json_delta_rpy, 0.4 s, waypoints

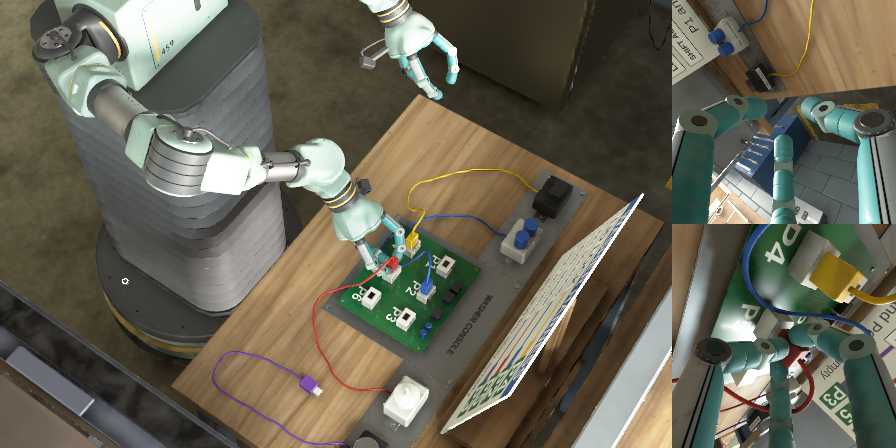R 648 -103 53, 63 0 -78, 78 0 63, 8, tips 0 -4 139, 15 5 145, -16 4 145. L 555 188 200, 62 -2 -78, -78 -1 -62, 35, tips 0 26 147, 22 -13 147, -21 -13 147. Base. Camera 1160 -918 1701, -33 42 -84, 81 58 -2

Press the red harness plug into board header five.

{"right": {"position": {"x": 0.8, "y": -0.4, "z": -9.6}, "rotation": {"roll": -0.1, "pitch": 0.5, "yaw": 0.0}, "grip": 0.04, "thumb": {"thumb_x": 0.0, "thumb_y": 7.9, "thumb_z": -4.6}, "index": {"index_x": -28.0, "index_y": -11.5, "index_z": -18.5}, "middle": {"middle_x": 28.0, "middle_y": -11.2, "middle_z": -18.4}}, "left": {"position": {"x": 1.5, "y": 0.0, "z": -0.9}, "rotation": {"roll": 0.1, "pitch": 0.1, "yaw": 0.0}, "thumb": {"thumb_x": 0.0, "thumb_y": 0.2, "thumb_z": -0.1}, "index": {"index_x": 0.6, "index_y": -0.4, "index_z": -0.1}, "middle": {"middle_x": 0.1, "middle_y": 0.0, "middle_z": 0.0}}, "base": {"forward": 0.1, "left": -0.1, "turn_left": 0.0}}
